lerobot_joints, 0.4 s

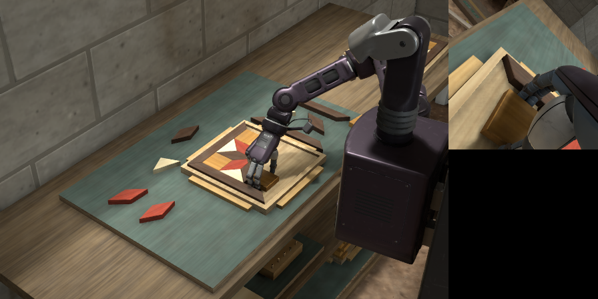R joints 89 72 -116 109 116 -40 -62, 400 -229 867, 0 0 -100, 20 98 0, 56, tips 12 5 105, 20 73 105, 5 74 105, -9 36 47, -18 35 43. Torso joints 669. Base. Camera -150 959 1924, 39 -70 -60, -88 -48 -1
{"j1.pos": 88.6, "j2.pos": 71.6, "j3.pos": -115.7, "j4.pos": 108.5, "j5.pos": 115.8, "j6.pos": -40.3, "j7.pos": -62.1, "grip.pos": 69, "thumb_x.pos": 12.2, "thumb_y.pos": 4.9, "thumb_z.pos": 104.6, "index_x.pos": 19.8, "index_y.pos": 73.2, "index_z.pos": 105.5, "middle_x.pos": 5.2, "middle_y.pos": 73.7, "middle_z.pos": 105.2, "ring_x.pos": -8.7, "ring_y.pos": 35.7, "ring_z.pos": 46.6, "little_x.pos": -18.3, "little_y.pos": 35.2, "little_z.pos": 42.7, "t1.pos": 668.6, "forward.pos": 0.0, "left.pos": 0.0, "turn_left.pos": 0.0}

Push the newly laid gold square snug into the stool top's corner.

{"j1.pos": 89.8, "j2.pos": 72.2, "j3.pos": -115.1, "j4.pos": 109.4, "j5.pos": 115.5, "j6.pos": -41.7, "j7.pos": -60.8, "grip.pos": 75, "thumb_x.pos": 12.0, "thumb_y.pos": 2.7, "thumb_z.pos": 104.6, "index_x.pos": 19.8, "index_y.pos": 75.5, "index_z.pos": 105.4, "middle_x.pos": 5.2, "middle_y.pos": 76.1, "middle_z.pos": 105.3, "ring_x.pos": -8.7, "ring_y.pos": 32.7, "ring_z.pos": 50.8, "little_x.pos": -18.3, "little_y.pos": 34.2, "little_z.pos": 45.7, "t1.pos": 668.7, "forward.pos": 0.1, "left.pos": 0.1, "turn_left.pos": 0.0}
